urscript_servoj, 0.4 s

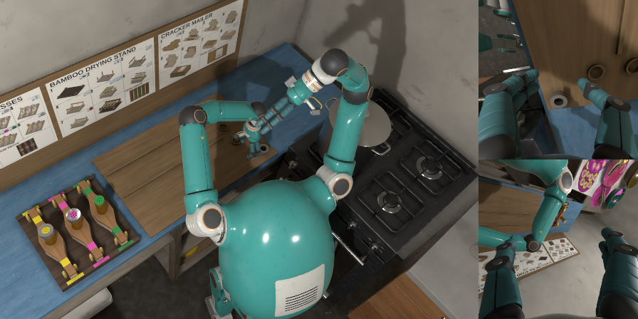R joints 168 53 -50 80 -37 92 154, 181 37 636, 0 66 -75, -64 58 51, 126, tips 0 -75 146, 12 74 147, -12 74 147. L joints 139 26 -103 92 -63 67 90, 420 -89 99, -1 1 -100, 100 9 0, 60, tips 0 40 146, 12 -37 146, -12 -38 147. Torso joints 402. Base. Camera -459 524 1600, 46 -31 -83, -37 -92 13
servoj([2.9347, 0.9258, -0.8784, 1.3996, -0.6384, 1.6106, 2.6908]) # right
rq_move(0) # right
set_thumb([0.000, -0.075, 0.146]) # right
set_index([0.012, 0.074, 0.147]) # right
set_middle([-0.012, 0.074, 0.147]) # right
servoj([2.4330, 0.4577, -1.7893, 1.6134, -1.0950, 1.1654, 1.5725]) # left
rq_move(133) # left
set_thumb([0.000, 0.040, 0.146]) # left
set_index([0.012, -0.037, 0.146]) # left
set_middle([-0.012, -0.038, 0.147]) # left
set_torso([0.402])
set_base([0.000, 0.000, 0.0000])

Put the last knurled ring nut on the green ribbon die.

servoj([2.9348, 0.9245, -0.8788, 1.3984, -0.6391, 1.6098, 2.6905]) # right
servoj([2.4134, 0.2019, -1.7913, 1.2628, -1.0238, 1.2030, 1.7951]) # left
rq_move(134) # left
set_base([0.000, 0.000, -0.0002])
